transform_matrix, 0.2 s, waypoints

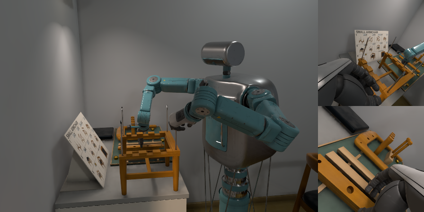R 441 -343 814, 0 0 -100, -24 -97 0, 33, tips 15 23 125, 24 71 126, 6 71 126. L 457 286 1110, -58 -58 -57, -80 54 25, 8, tips 15 -35 124, 24 -58 125, 6 -59 125. Base. Camera 867 1101 1387, -34 -91 -22, -93 36 -1
right matrix: 0.970 -0.241 -0.004 0.441 -0.241 -0.970 0.000 -0.343 -0.004 0.001 -1.000 0.814; gripper: 0.033; thumb: 0.015 0.023 0.125; index: 0.024 0.071 0.126; middle: 0.006 0.071 0.126
left matrix: -0.161 -0.799 -0.579 0.457 -0.601 0.545 -0.585 0.286 0.783 0.254 -0.568 1.110; gripper: 0.008; thumb: 0.015 -0.035 0.124; index: 0.024 -0.058 0.125; middle: 0.006 -0.059 0.125
base: 0.000 0.000 0.000

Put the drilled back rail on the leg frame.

right matrix: 0.971 -0.240 -0.002 0.441 -0.240 -0.971 0.001 -0.343 -0.002 0.000 -1.000 0.801; gripper: 0.034; thumb: 0.015 0.022 0.125; index: 0.024 0.071 0.125
left thumb: 0.015 -0.035 0.125
